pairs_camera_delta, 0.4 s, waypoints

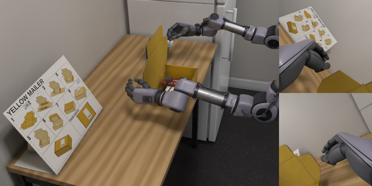R 165 -291 1769, -69 60 -42, -73 -55 41, 10, tips 15 34 125, 22 59 126, 5 60 126, -12 60 121, -31 61 109. L -24 -48 1450, -37 -51 78, 93 -26 27, 10, tips 15 -34 125, 22 -59 126, 5 -59 125, -12 -60 122, -31 -61 110. Base. Camera 1809, -7 -82 -57

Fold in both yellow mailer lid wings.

R: position x=-31 y=+5 z=-1 rotation rx=-12.6 ry=+10.7 rz=+7.7 grip=+1 thumb thumb_x=+0 thumb_y=+0 thumb_z=+0 index index_x=+0 index_y=+0 index_z=+0 middle middle_x=+0 middle_y=+0 middle_z=+0 ring ring_x=+0 ring_y=+0 ring_z=+0 little little_x=+0 little_y=+0 little_z=+0 | L: position x=+0 y=+0 z=+0 thumb thumb_x=+0 thumb_y=+0 thumb_z=+0 index index_x=+0 index_y=+0 index_z=+0 middle middle_x=+0 middle_y=-1 middle_z=-1 ring ring_x=+0 ring_y=+0 ring_z=-1 little little_x=+0 little_y=+0 little_z=+0 | base forward=+0 left=+0 turn_left=+0.0
